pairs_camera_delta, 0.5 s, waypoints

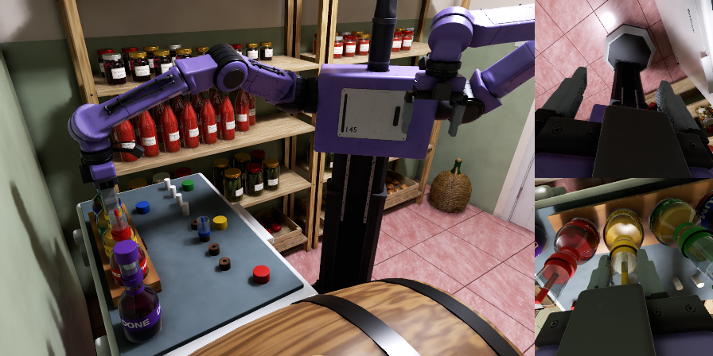R -389 66 876, 0 88 47, -52 -41 75, 35. L 374 -115 819, 0 88 47, -98 -8 16, 94. Base. Camera 1522, 0 -88 -47

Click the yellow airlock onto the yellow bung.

R: position x=+0 y=+16 z=+9 rotation rx=-0.2 ry=-0.1 rz=+0.0 grip=-15 | L: position x=+0 y=+1 z=+0 | base forward=+0 left=+0 turn_left=+0.0
